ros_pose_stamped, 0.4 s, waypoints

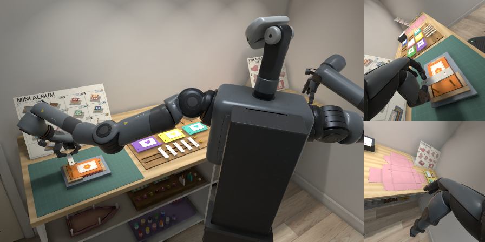R 538 -282 338, 0 0 -100, 100 0 0, 96, tips 17 -13 122, 29 106 123, 6 107 125, -18 107 121. L 59 736 100, 1 0 -100, -82 58 -1, 6, tips 17 -30 108, 25 -60 109, 6 -45 64, -14 -43 56. Base. Camera -700 115 847, 84 15 -52, 21 -97 7
right_pose: {position: {x: 0.5380, y: -0.2816, z: 0.3383}, orientation: {x: -0.707, y: -0.707, z: 0.000, w: 0.001}}
right_gripper: {position: 0.0960}
right_thumb: {thumb_x: 0.0168, thumb_y: -0.0127, thumb_z: 0.1219}
right_index: {index_x: 0.0291, index_y: 0.1060, index_z: 0.1235}
right_middle: {middle_x: 0.0056, middle_y: 0.1070, middle_z: 0.1246}
right_ring: {ring_x: -0.0180, ring_y: 0.1068, ring_z: 0.1211}
left_pose: {position: {x: 0.0591, y: 0.7364, z: 0.0996}, orientation: {x: -0.461, y: 0.887, z: -0.002, w: 0.005}}
left_gripper: {position: 0.0061}
left_thumb: {thumb_x: 0.0174, thumb_y: -0.0297, thumb_z: 0.1077}
left_index: {index_x: 0.0251, index_y: -0.0597, index_z: 0.1092}
left_middle: {middle_x: 0.0056, middle_y: -0.0449, middle_z: 0.0637}
left_ring: {ring_x: -0.0136, ring_y: -0.0428, ring_z: 0.0564}
base: {forward: 0.0000, left: 0.0000, turn_left: 0.000}

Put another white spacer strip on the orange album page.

right_pose: {position: {x: 0.5380, y: -0.2819, z: 0.3382}, orientation: {x: -0.707, y: -0.707, z: 0.000, w: 0.001}}
left_pose: {position: {x: 0.0543, y: 0.7409, z: 0.0852}, orientation: {x: -0.464, y: 0.885, z: 0.007, w: 0.030}}
left_gripper: {position: 0.0000}
left_thumb: {thumb_x: 0.0185, thumb_y: -0.0362, thumb_z: 0.1053}
left_index: {index_x: 0.0251, index_y: -0.0545, index_z: 0.1065}
left_middle: {middle_x: 0.0056, middle_y: -0.0450, middle_z: 0.0637}
left_ring: {ring_x: -0.0134, ring_y: -0.0424, ring_z: 0.0567}
